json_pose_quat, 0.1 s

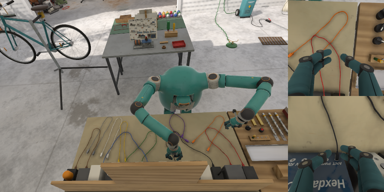R 575 -114 947, 9 7 -99, -10 99 6, 22, tips 0 -20 145, 12 19 146, -12 19 146. L 372 311 994, -22 -5 -97, -1 100 -5, 22, tips 0 20 145, 12 -19 146, -12 -19 146. Base. Camera 973 -209 2038, -67 -9 -74, -2 100 -10
{"right": {"position": [0.575, -0.114, 0.947], "rotation": [0.048, -0.049, 0.997, 0.033], "gripper": 0.022, "thumb": [0.000, -0.020, 0.145], "index": [0.012, 0.019, 0.146], "middle": [-0.012, 0.019, 0.146]}, "left": {"position": [0.372, 0.311, 0.994], "rotation": [0.111, 0.002, -0.994, 0.025], "gripper": 0.022, "thumb": [0.000, 0.020, 0.145], "index": [0.012, -0.019, 0.146], "middle": [-0.012, -0.019, 0.146]}, "base": [0.000, 0.000, 0.000]}

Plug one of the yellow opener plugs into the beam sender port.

{"right": {"position": [0.560, -0.167, 0.952], "rotation": [0.048, -0.058, 0.997, 0.034], "index": [0.012, 0.020, 0.147]}, "left": {"position": [0.372, 0.310, 0.995], "index": [0.012, -0.020, 0.147]}}
